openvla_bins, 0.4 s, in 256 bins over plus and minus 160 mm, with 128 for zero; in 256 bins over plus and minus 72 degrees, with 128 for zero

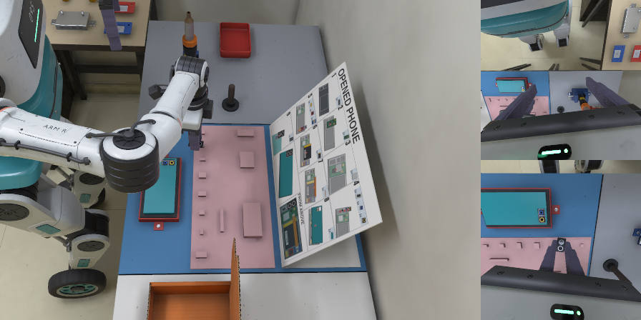R -117 -49 1117, -5 53 84, 11 -84 53, 21. L -298 -322 1011, -7 54 84, -17 -83 52, 128. Base. Camera 981, 7 -54 -84

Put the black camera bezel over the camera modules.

79 159 112 129 121 117 29 128 128 128 128 128 128 255 128 128 128
